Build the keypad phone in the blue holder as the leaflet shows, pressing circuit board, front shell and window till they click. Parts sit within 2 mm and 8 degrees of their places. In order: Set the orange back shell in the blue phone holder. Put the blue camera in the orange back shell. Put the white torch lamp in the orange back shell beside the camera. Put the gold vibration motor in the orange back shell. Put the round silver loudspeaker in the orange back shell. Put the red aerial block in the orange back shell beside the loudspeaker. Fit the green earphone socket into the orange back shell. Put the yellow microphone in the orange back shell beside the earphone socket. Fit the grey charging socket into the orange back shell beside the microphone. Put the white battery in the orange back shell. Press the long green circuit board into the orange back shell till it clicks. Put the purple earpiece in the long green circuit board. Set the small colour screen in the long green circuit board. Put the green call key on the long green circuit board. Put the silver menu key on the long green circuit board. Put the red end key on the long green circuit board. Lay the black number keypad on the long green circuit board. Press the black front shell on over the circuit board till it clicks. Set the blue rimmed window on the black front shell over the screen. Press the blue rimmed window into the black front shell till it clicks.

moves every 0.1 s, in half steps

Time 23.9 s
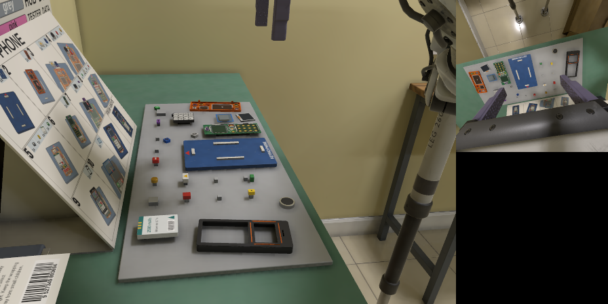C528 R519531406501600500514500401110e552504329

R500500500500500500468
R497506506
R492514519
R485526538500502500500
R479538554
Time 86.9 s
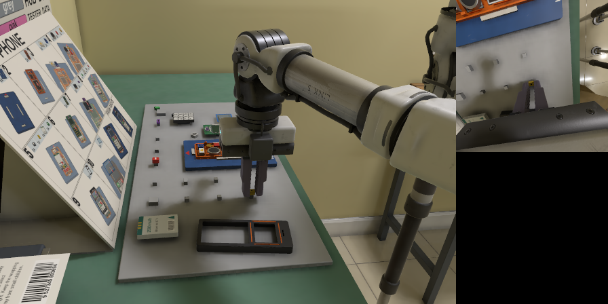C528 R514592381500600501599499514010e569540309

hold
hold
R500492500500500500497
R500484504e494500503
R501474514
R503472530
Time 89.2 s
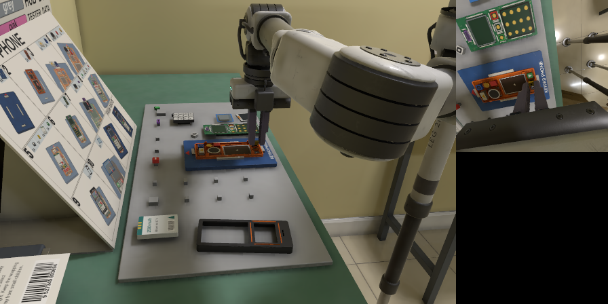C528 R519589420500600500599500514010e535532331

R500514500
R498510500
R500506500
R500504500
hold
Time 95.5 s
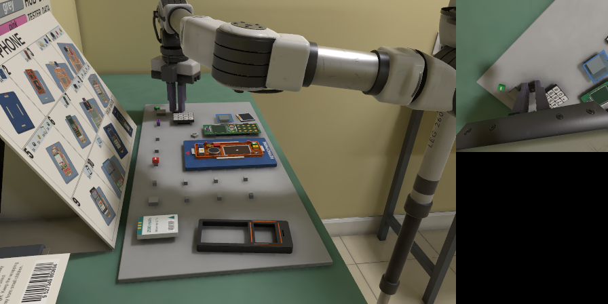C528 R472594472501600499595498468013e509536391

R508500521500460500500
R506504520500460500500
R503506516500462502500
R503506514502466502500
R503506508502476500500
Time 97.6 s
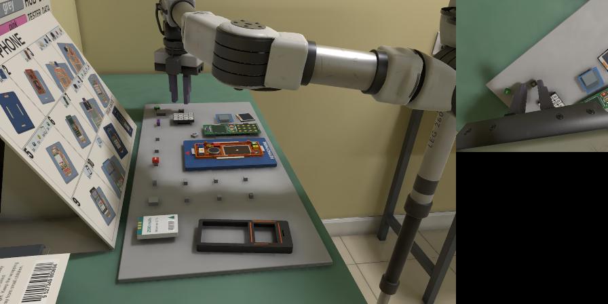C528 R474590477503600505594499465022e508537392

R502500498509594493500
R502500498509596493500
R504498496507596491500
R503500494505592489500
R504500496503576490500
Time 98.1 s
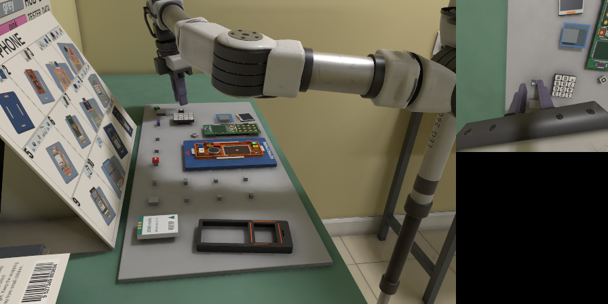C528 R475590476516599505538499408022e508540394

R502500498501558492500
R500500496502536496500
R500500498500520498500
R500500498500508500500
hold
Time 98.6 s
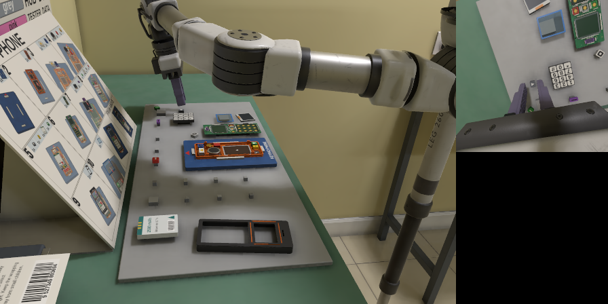C528 R475590475522598501508499400022e508541398

R500500500500500500500
hold
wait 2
R500508500
R500518500
R500522500
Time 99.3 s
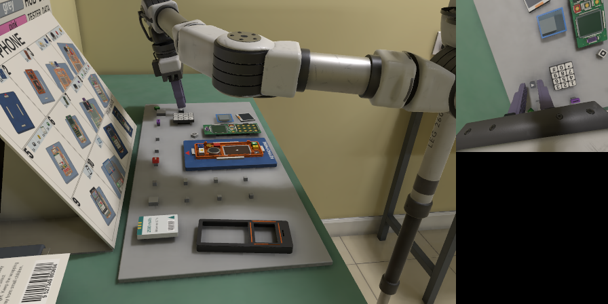C528 R475592475522598501508499400022e508542398

R500518500
R500514500
R500510500
R500506500
hold
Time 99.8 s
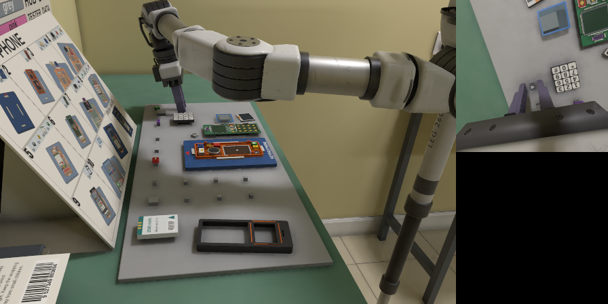C528 R475595475522598501508499400022e508543398

R500502500500500500487
hold
R500500500
hold
hold
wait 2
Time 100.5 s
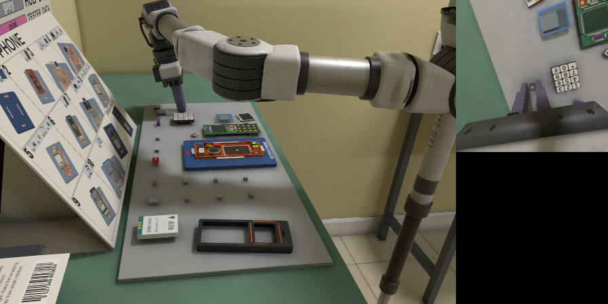C528 R475595475522598501508499400010e508543398

hold
R500500500500500500497
hold
hold
R500492500
R502482498
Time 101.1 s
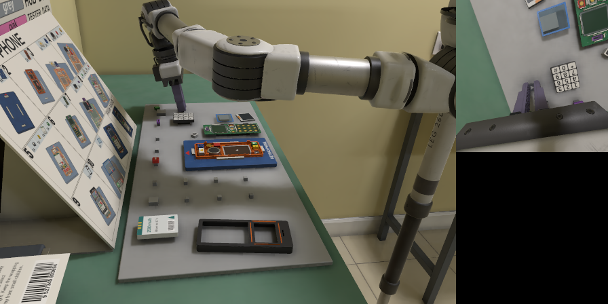C528 R475594475522598501508499400010e508543398

R509468489500492500500
R520458476500480500500
R532460459500466500500
R545468444500454498500
R556484428500444498500
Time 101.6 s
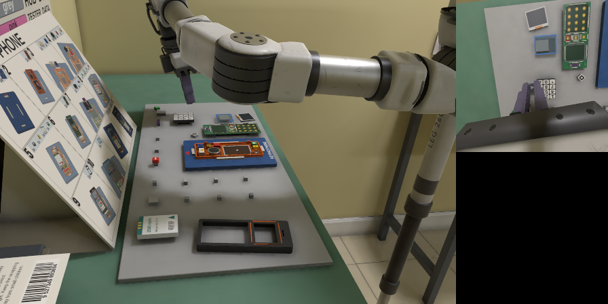C528 R482585466520598506534499406010e509540385

R561494420502436498500
R564500416502432498500e532510374
R566502415500430498500e541508380
R566502415500430498500e549502385
R564502414500430498500e558500388
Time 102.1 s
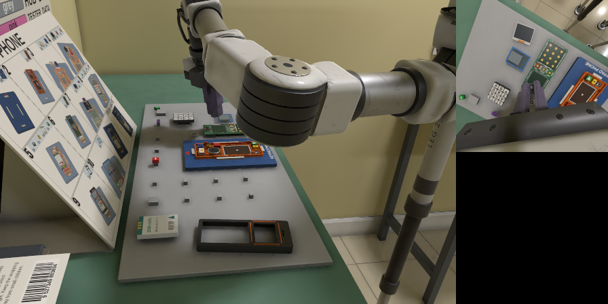C528 R498585445513598517581500441010e517540354

R564502414500430498500
R564504414500432498500
R564506414500432498500
R562510416500434498500
R552514429500444498500
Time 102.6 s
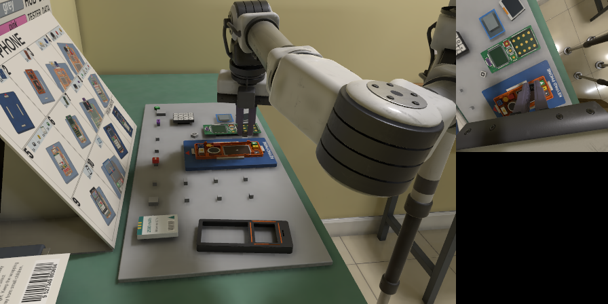C528 R514586424501598521600500496010e537539328

R537516446500458498500
R523514468500474498500
R512510483500486500500
R505504493500494500500
hold
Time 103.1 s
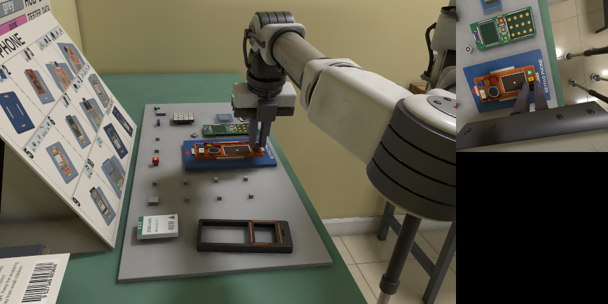C528 R519588418498598521599499514010e547540320

hold
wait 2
R500508498
R500514498
R500514500
R500508502
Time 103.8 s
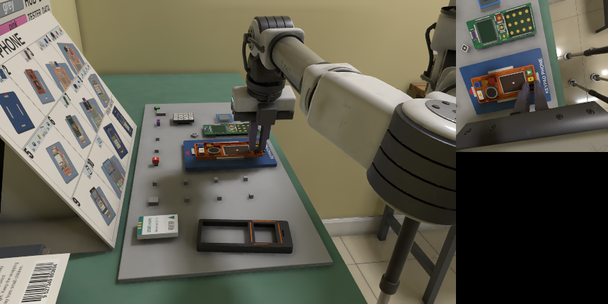C528 R519590418498598521599499513010e547540320

R500506500
hold
R500502500
hold
hold
R500502500500500500503
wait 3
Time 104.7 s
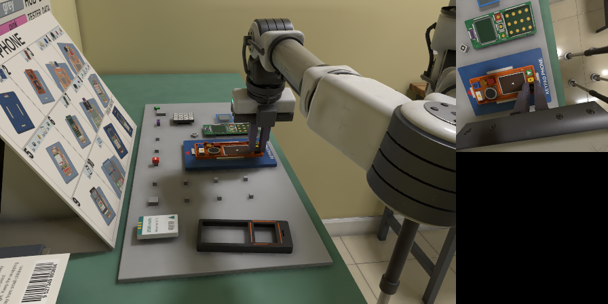C528 R519591418498598521599499513012e547541320

hold
hold
hold
R502494500
R502484498500502500500
R495474488498510500500
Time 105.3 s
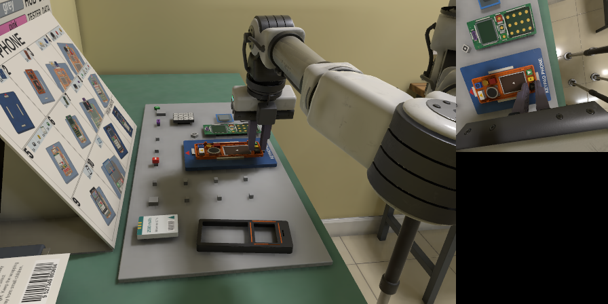C528 R519589418498598521599500512013e547540320

R484470475496518500500
R472474458494532499500
R462480441494544501540
R451488426494554501540
R444494417492562503540
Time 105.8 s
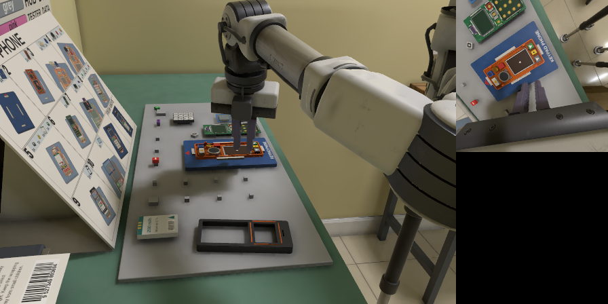C528 R510584404504599516597500477013e551540318

R442498413490566503540
R441500411490568505540
R439502411490566505500
R439502409491566507500e515478493
R439500411491566509500e514472495
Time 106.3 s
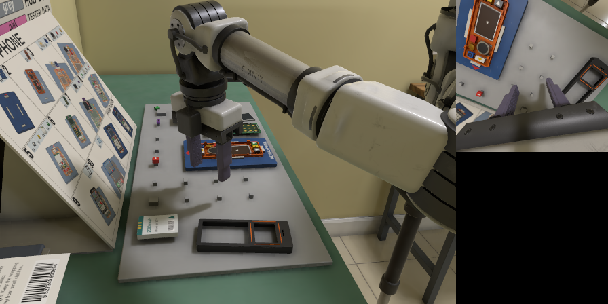C528 R495584381507600506569500428055e554541316

R437500410493568509500e512484495
R437506411495568509500
R440514413495564509500
R451520430495554509500
R461524447497542506500
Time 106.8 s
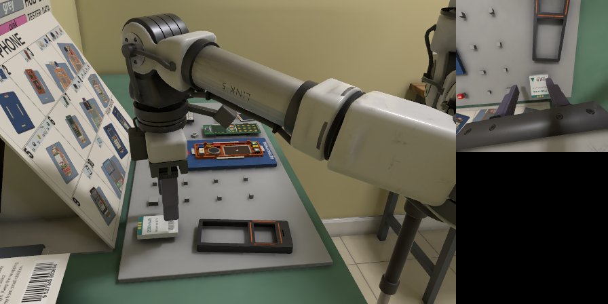C528 R481587361502600500523500403055e556540314

R475520468498526504500
R486512483498514504500
R495504494
hold
R500500500500500500500
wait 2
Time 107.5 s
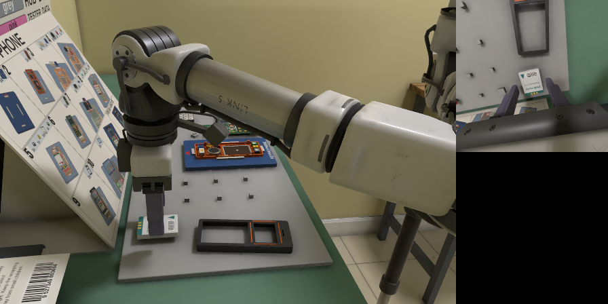C528 R479589358500600500514500401055e557542314

hold
R500510500500500498500
R500518500
R500520502502500498500
R500512502
R500506500
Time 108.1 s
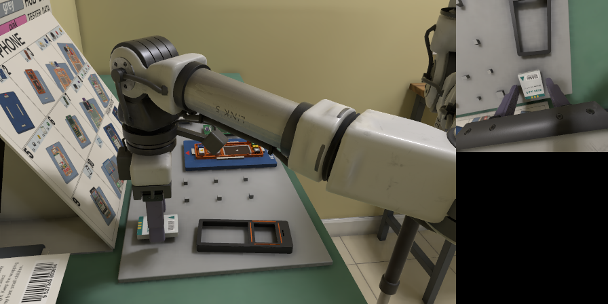C528 R479592358501600500514500401055e556543314

hold
hold
R500500500500500500483
hold
hold
hold
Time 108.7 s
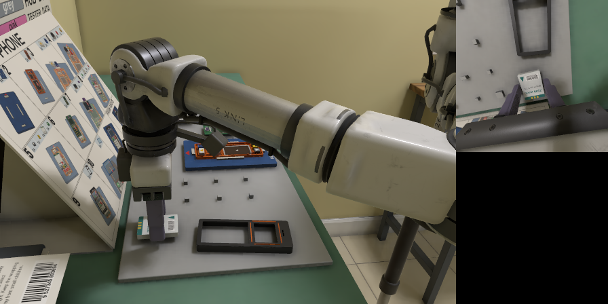C528 R479593358501600500514500401042e556544314

hold
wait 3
R500492500
R500484502
R507474513
R515468531
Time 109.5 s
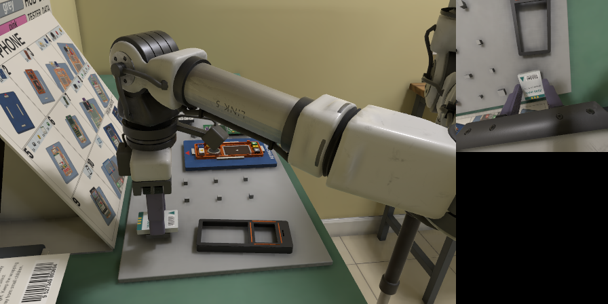C528 R479590359501600500514500401041e556542314

R525470554
R535478571
R544488588
R550494600
R552500606
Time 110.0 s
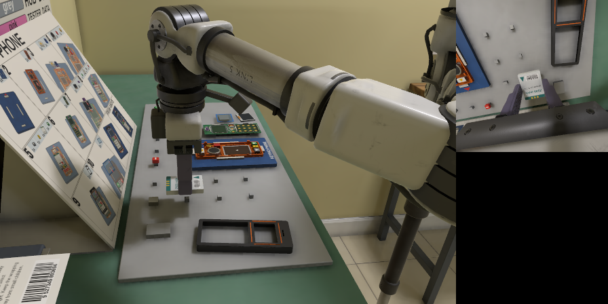C528 R488585377501600500514500401041e553539316

R552502606
R552502606
R554500607e449496537
R554504605e444496545
R552510602e444498547
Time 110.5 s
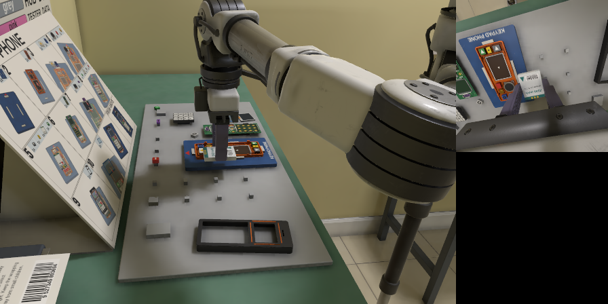C528 R501585404500600500514500401041e541537325

R542516584502498500500e452500545
R530516563
R518512539
R510506521
R505502510
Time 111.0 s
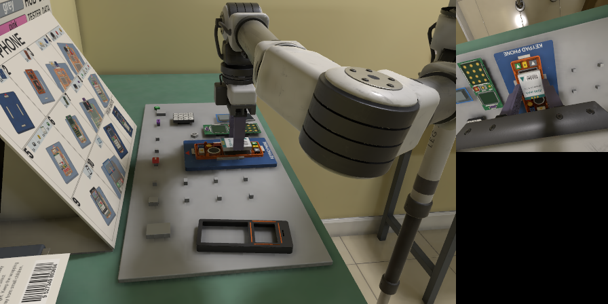C528 R508588419500600500515500401041e533537333

hold
hold
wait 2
R502508500
R502514500500502500500
R502514500
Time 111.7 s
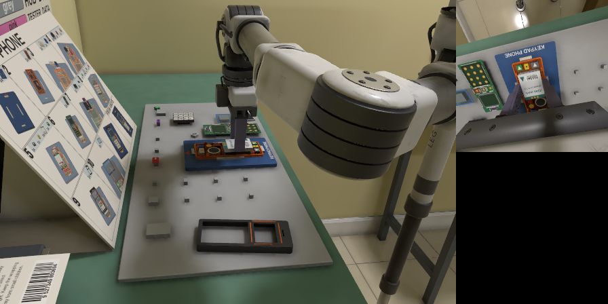C528 R509590419500600500514500401041e533538333

R500510500
R500506500
R500504500
hold
hold
R500502500500500500503
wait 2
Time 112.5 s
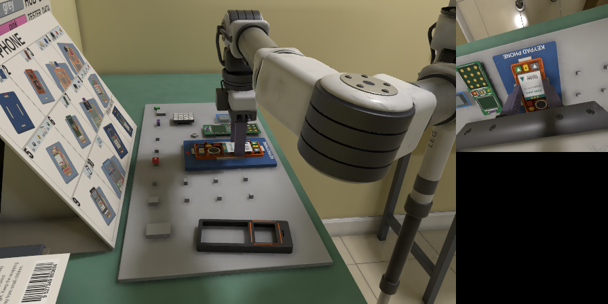C528 R509591419500600500514500401041e532539333

hold
hold
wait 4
R500492500
R500482504
R498472522
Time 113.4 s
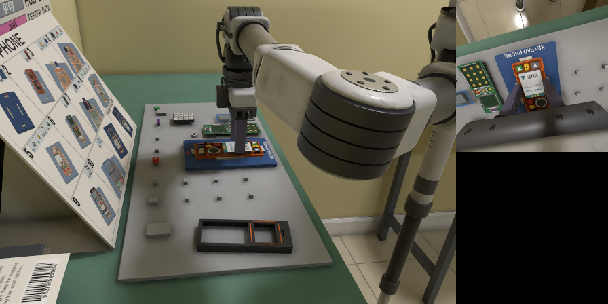C528 R509589420500600500514500401044e532538333

R496470545
R493482577
R491498601500500500513
R492518603
R492528587
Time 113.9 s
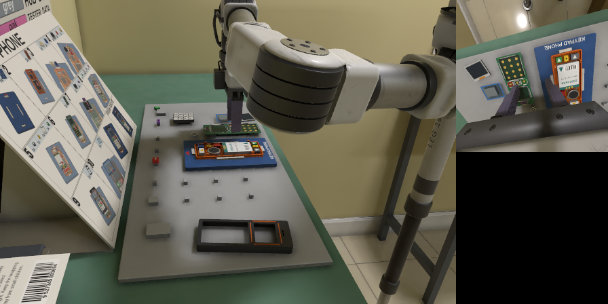C528 R507588441501600500513500401057e520534350

R495524557
R497514532500500502500
R499506514
hold
hold
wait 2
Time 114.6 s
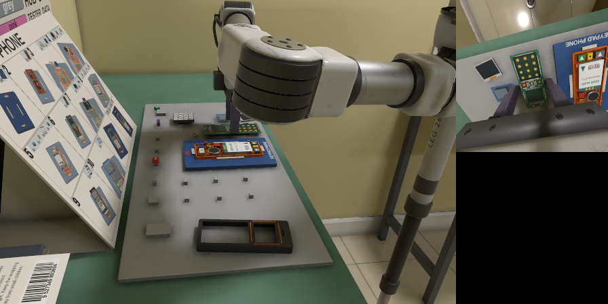C528 R507591447500600500514500401057e516535358

hold
R498502502500500498500
R498504502
R500506500
R500506498
R500506500
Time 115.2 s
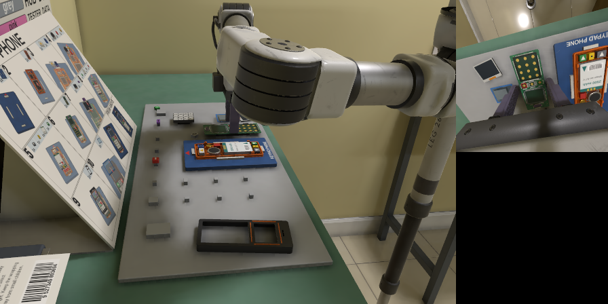C528 R506592447501600500514499401057e516536358

R500506500
R500508500
R500508500
R500506500
R500504500
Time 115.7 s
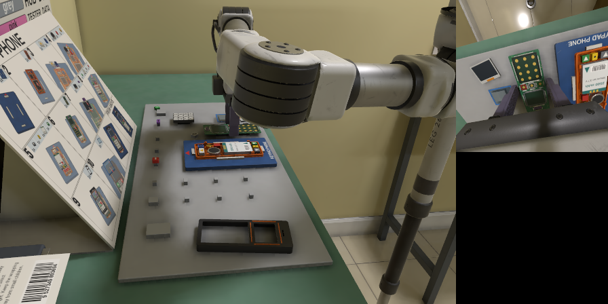C528 R506594447501600499514499401057e516537358

R500504500
hold
hold
R500500500500500500490
hold
hold
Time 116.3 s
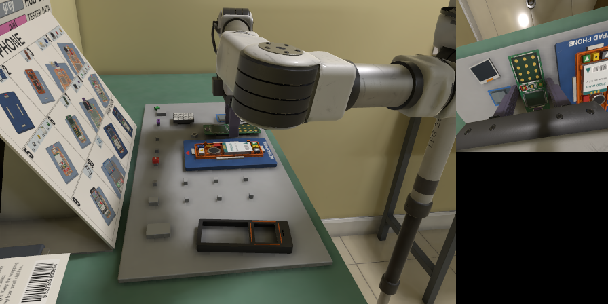C528 R506594447501600500514499401056e516537358

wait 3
R500500500500500500494
hold
hold
R500492500
R500482498
R499470488
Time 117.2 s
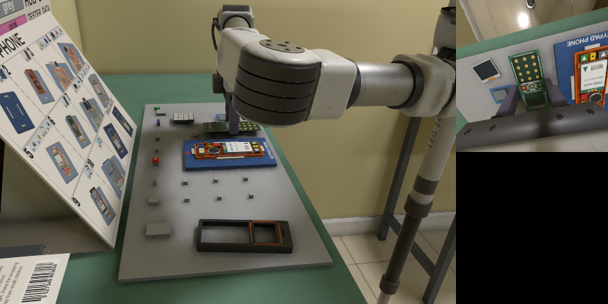C528 R506592447501600500514500401052e516536358

R497464472
R497466448
R495474430
R494490412
R491504406e551518419
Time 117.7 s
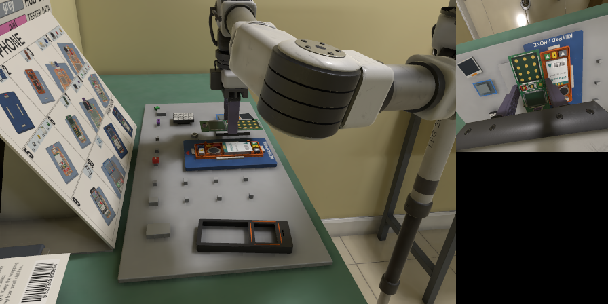C528 R505586431501600500514500401052e523534345

R492514416
R496516438
R496512462
R498508478
hold
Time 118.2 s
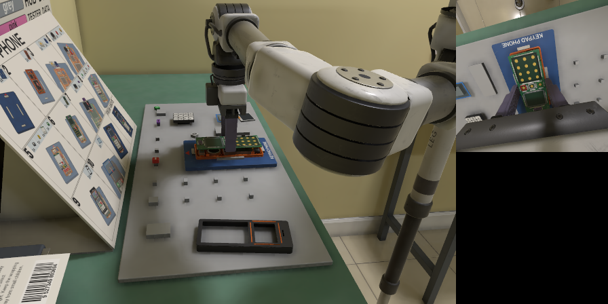C528 R504589419501600500514500401052e532537334

hold
hold
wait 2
R500504500
R500510500
R502510500
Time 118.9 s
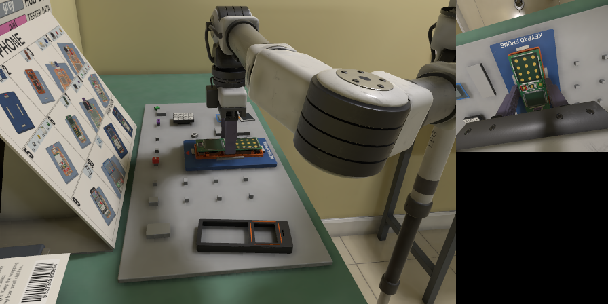C528 R504590419501600500514500401052e532538334

R500508500
R500504500
R500504500
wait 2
R500506500
R500510500
R500514500
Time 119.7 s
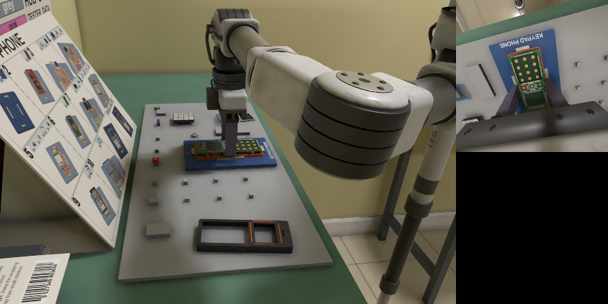C528 R504591419500600500514500401052e532538334

R500518500
R500520500
R500522500
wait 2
R500514500
R500506500
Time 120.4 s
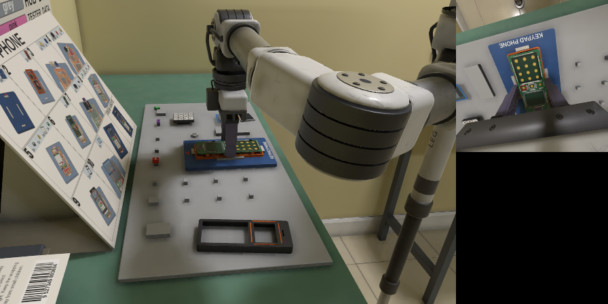C528 R504591419500600500514500401052e532539333

R500502500
R500500500500500500510
R500500500500500500503
hold
hold
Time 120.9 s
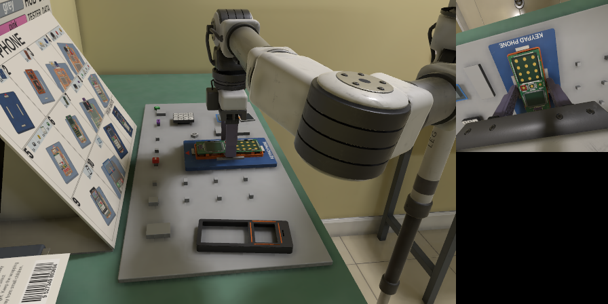C528 R504591419500600500514500401058e532538333

hold
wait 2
R500492500
R498484502
R489474509
R476470520
